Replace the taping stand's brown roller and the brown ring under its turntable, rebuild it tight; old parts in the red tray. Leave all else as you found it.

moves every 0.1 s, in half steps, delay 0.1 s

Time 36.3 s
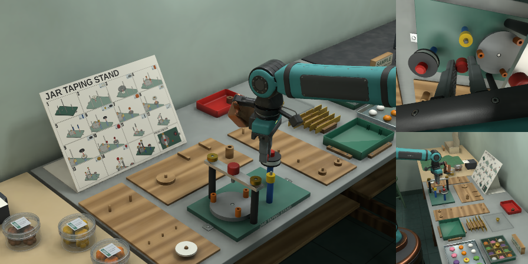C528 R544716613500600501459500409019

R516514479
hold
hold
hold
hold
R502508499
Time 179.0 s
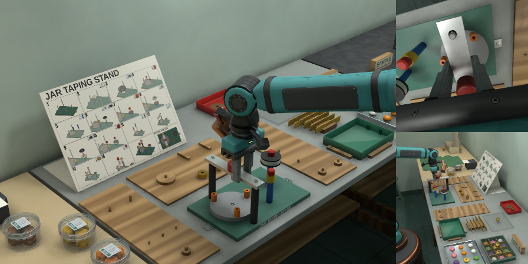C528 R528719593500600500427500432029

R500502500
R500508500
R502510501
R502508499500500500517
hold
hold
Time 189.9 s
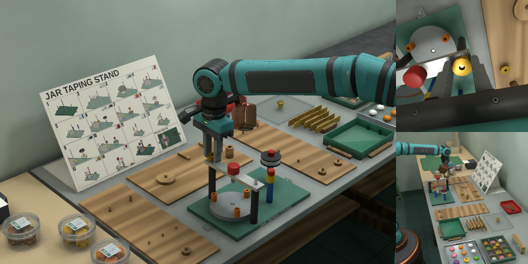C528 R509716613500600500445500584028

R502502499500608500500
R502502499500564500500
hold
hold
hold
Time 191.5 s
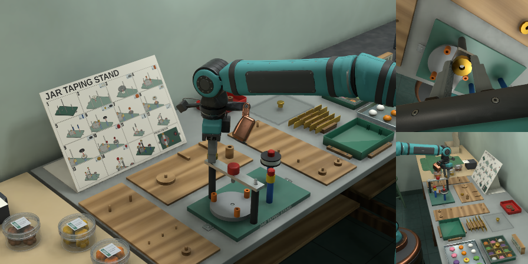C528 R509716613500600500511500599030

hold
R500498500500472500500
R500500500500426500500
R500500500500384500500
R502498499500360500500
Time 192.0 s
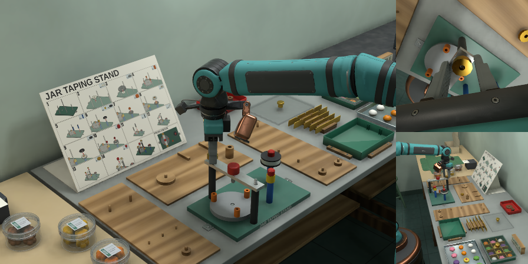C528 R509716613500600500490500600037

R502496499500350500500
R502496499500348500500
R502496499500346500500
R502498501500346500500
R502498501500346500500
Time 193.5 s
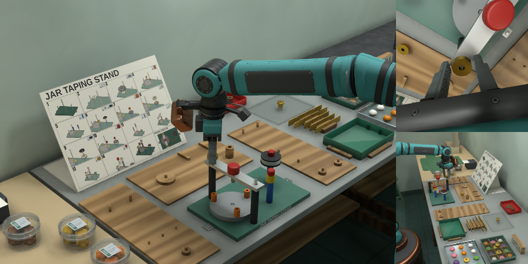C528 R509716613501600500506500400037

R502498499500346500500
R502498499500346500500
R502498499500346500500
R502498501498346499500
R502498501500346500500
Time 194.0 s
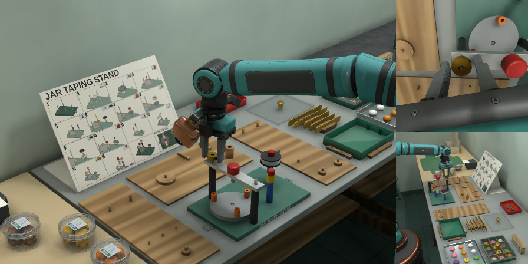C528 R509716613500600500584500446037

R500498500500346500500
R501498498500346500500
R501498498500374500500
R502498499501420498500
hold
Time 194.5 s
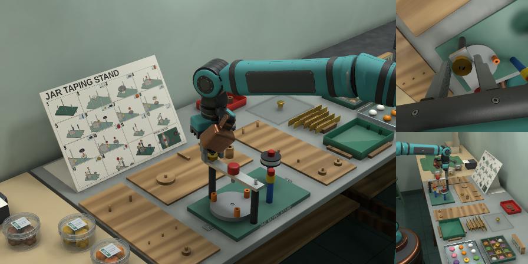C528 R509716613500600500590500544037

R502498501500486500463
R502496501500496500500
hold
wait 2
R502498501500530500500
R502498501500574500500
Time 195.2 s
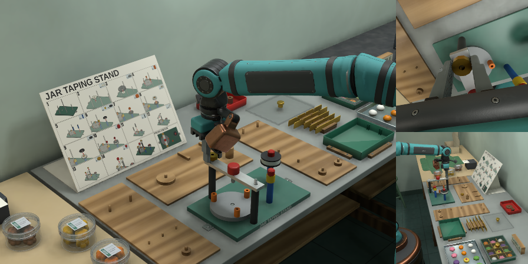C528 R509716613500600500581500559029

R502498501500616500500
R502498501500640500500
R502498501500652500500
R502498501500654500500
R502498501500656500500
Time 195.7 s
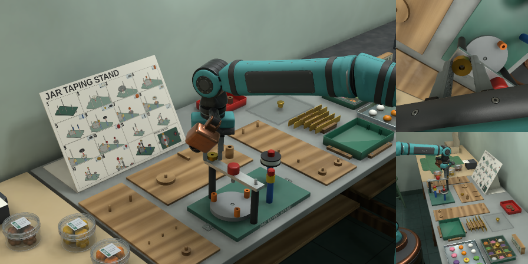C528 R509716613500600500600500494029

R502498501500656500500
R502498499500656500500
R502498499500656500500
R502498499500656500500
R502498499500654500500
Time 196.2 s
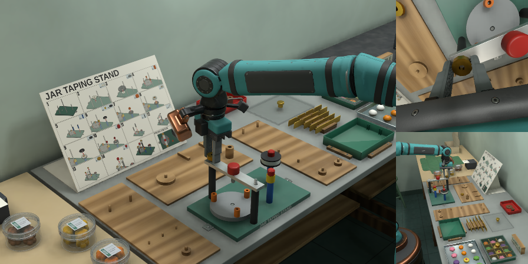C528 R509716613500600500544500410029

R502498499500654500500
R502498499500654500500
R502498499500654500500
R502498499500654500500
R502498499500654500500
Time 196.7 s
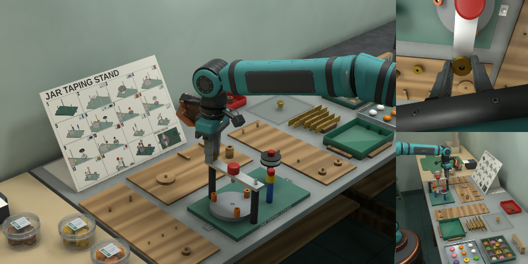C528 R509716613500600500444500417029

R502498499500654500500
R502498499500654500500
R502498499500654500500
R502498499500654500500
R502498499500654500500
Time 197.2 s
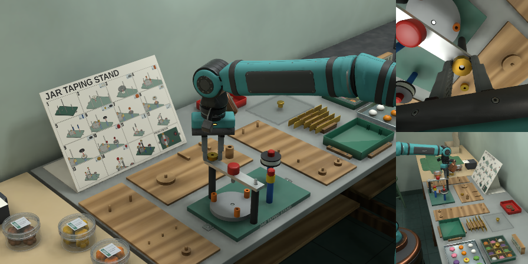C528 R509716613500600500400500496029

R502498499500654500500
R502498499500654500500
R501498498500656500500
R501498498500654500500
R501498498500626500500
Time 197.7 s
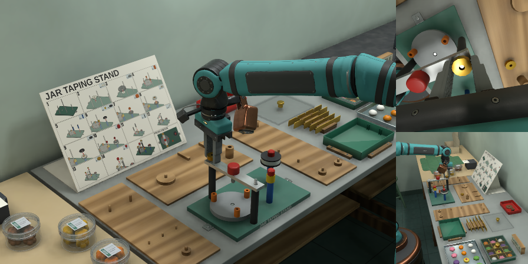C528 R509716613500600500456500590029

R501498498500580500500
hold
hold
hold
hold
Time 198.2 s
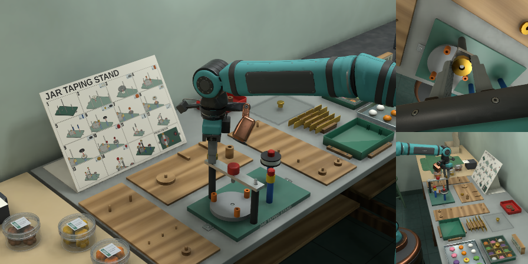C528 R509716613500600500510500599029

R502496499500500500510
R502496499500500500508
hold
R502498501
hold
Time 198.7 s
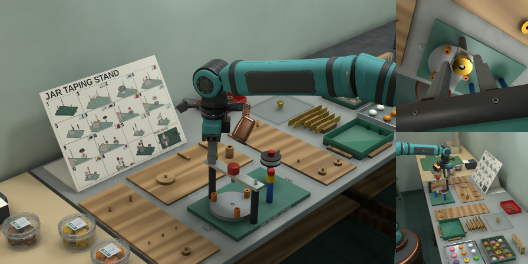C528 R509716613500600500511500599037

R500498500500470500500
R501498498500426500500
R501498498500384500500
R502498499500360500500
R502498499500350500500
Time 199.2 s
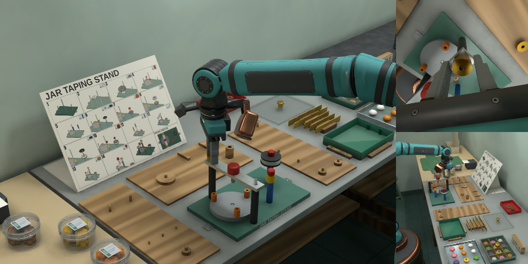C528 R509716613500600500472500596037

R502498499500346500500
R502498499500346500500
R502498501500346500500
R502498501500346500500
R502498501499346502500
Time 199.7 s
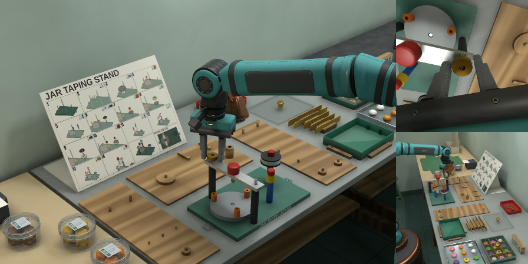C528 R509716613500600500403501525037

R502498499499346502500
R502496499499346502500
R501496498500346500500
R501498498500346500500
R501498498500346500500
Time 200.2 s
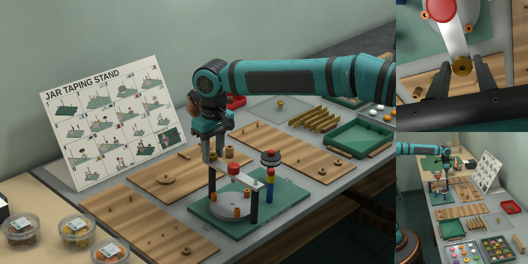C528 R509716613500600500430500428037

R502498501499346502500
R502498501499346502500
R502498501499346502500
R502498499500346500500
R502498499500346500500
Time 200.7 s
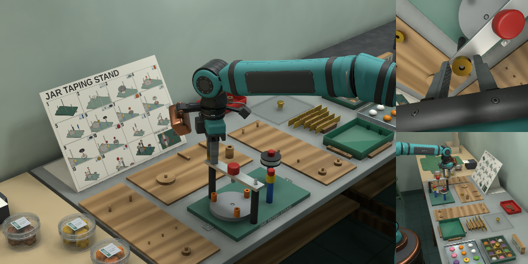C528 R509716613500600500527500404037

R502498499500346500500
R502498501500346500500
R502498501500346500500
R502498501500346500500
R501498498500346500500
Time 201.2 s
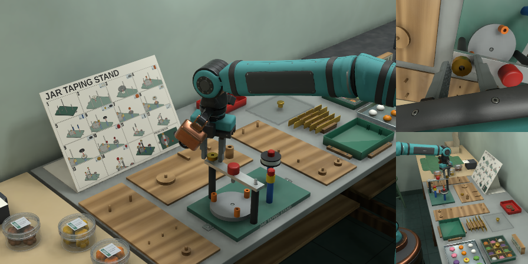C528 R509716613500600500594500465037

R501496498500346500500
R501496498500374500500
R502498501500420500500
R502498501
R502498501501488498463
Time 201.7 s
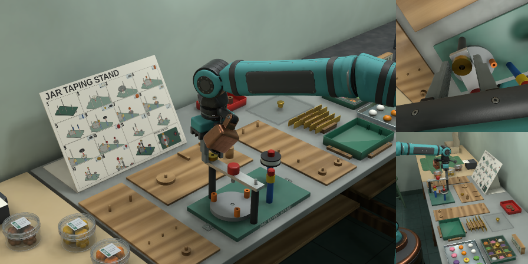C528 R509716613500600500583500556037

hold
hold
R502498499500500500500
hold
hold
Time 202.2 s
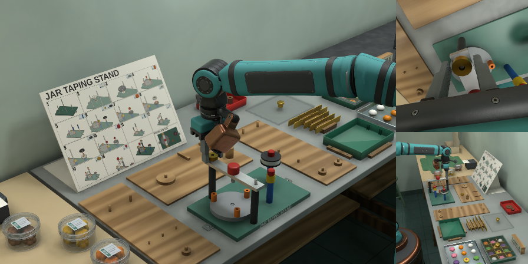C528 R509716613500600500581500558035

hold
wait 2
R502498499500528500500
R502498499500574500500
R502498499500616500500
R502498499499640502500
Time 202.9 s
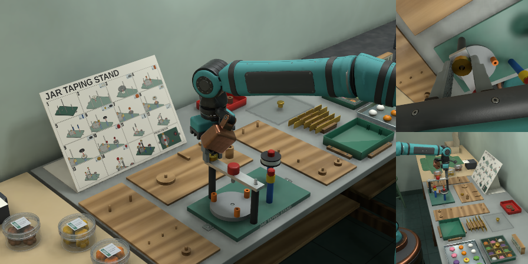C528 R509716613500600500591499541029

R502498499499650502500
R502498499499652502500
R502498499500654500500
R502498499500654500500
R502498499500654500500
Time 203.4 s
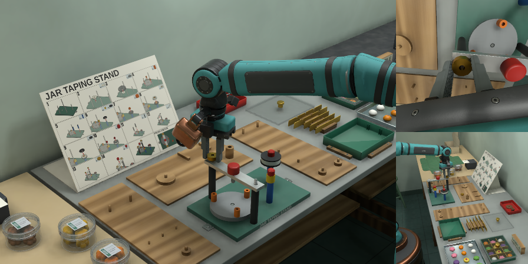C528 R509716613501600500583499444029

R502498499502654501500
R502498499502654501500
R502498499502654501500
R502498499500654500500
R502498499500654500500
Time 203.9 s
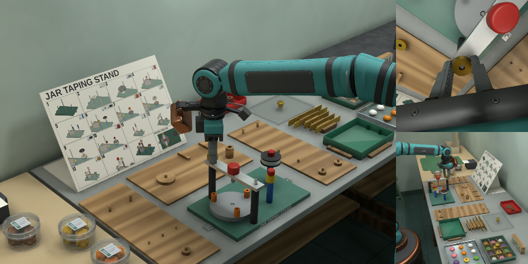C528 R509716613500600500493500400029

R502498499500654500500
R502498499500654500500
R502498499500656500500
R502498499500656500500
R502498499500654500500
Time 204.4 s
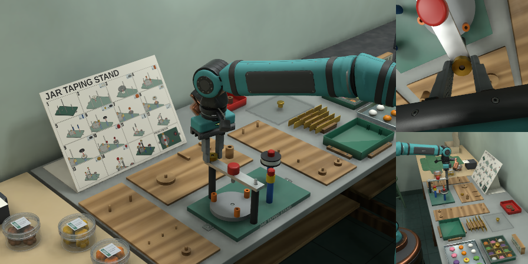C528 R509716613500600500415499447029

R502498499500654500500
R502498499500654500500
R502498499500654500500
R502498499500654500500
R502498499500654500500
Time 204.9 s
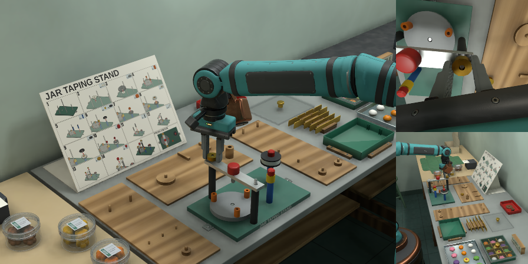C528 R509716613500600500417500556029

R502498499500654500500
R502498499500654500500
R502498499500626500500
R502498499500580500500
hold
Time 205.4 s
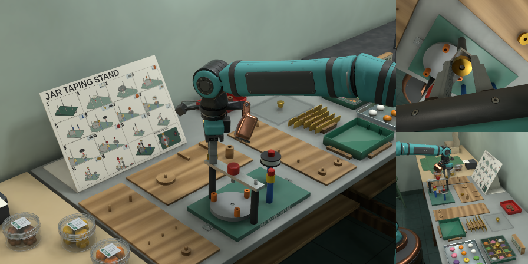C528 R509716613500600500501500600029

hold
hold
hold
R502498499500500500510
R502498499500500500508
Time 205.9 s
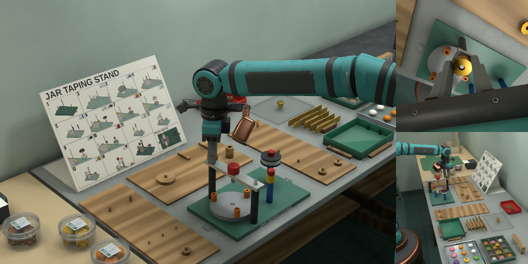C528 R509716613500600500511500599031

hold
R500498500500470500500
R500498500500426500500
R502498501500384500500
R502498499500360500500
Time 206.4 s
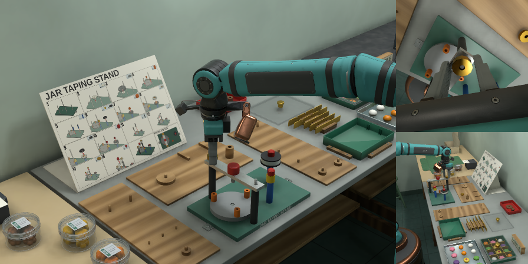C528 R509716613500600500490500600037

R502498499500350500500
R502498499500346500500
R501498498500346500500
R501498498500346500500
R501498498500346500500
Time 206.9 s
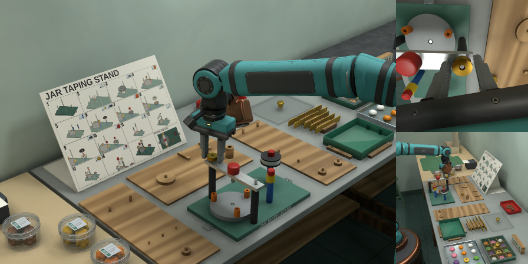C528 R509716613500600500410500544037

R502496501500346500500
R502496501500346500500
R502496501500346500500
R502498499499346502500
R502498499499346502500
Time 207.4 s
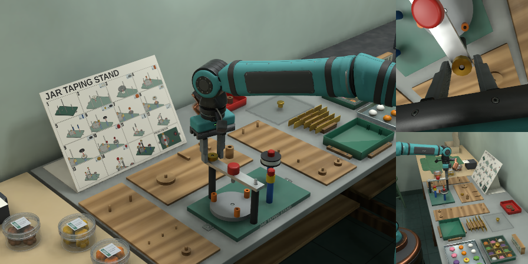C528 R509716613501600500411500454037

R502498499499346502500
R502498499500346500500
R502498499500346500500
R502498501500346500500
R502498501500346500500
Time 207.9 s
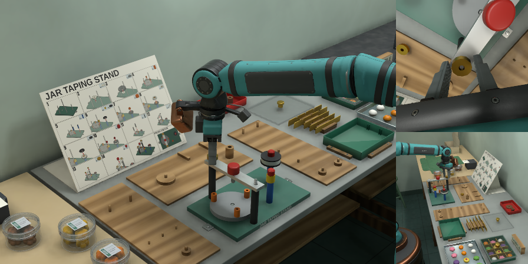C528 R509716613500600500496500400037

R502498501500346500500
R502498499500346500500
R502498499500346500500
R501498498498346499500
R500498500498346499500
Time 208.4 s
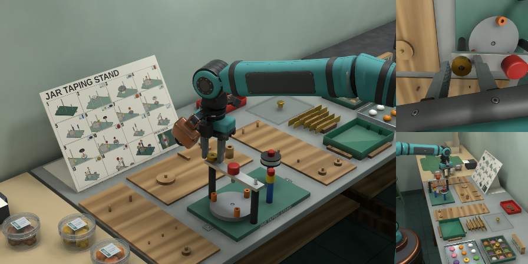C528 R509716613500600501590500456037

R500498500498346499500
R502498501500346500500
R502496499500376500500
R502498499500420500500
hold
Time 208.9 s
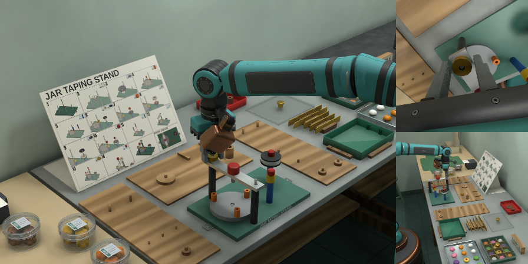C528 R509716613500600500587500550037

R500498500500486500463
hold
hold
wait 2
R502498499500530500500
R502498499500574500500
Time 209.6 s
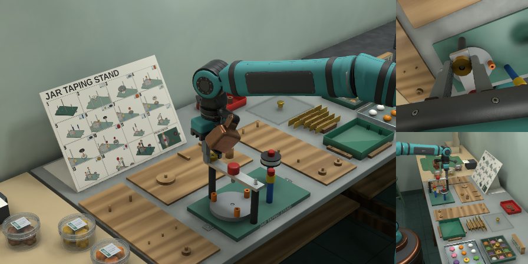C528 R509716613500600500581500559029

R502498499500616500500
R502498499500640500500
R502498499500650500500
R502498499500654500500
R502498499500654500500
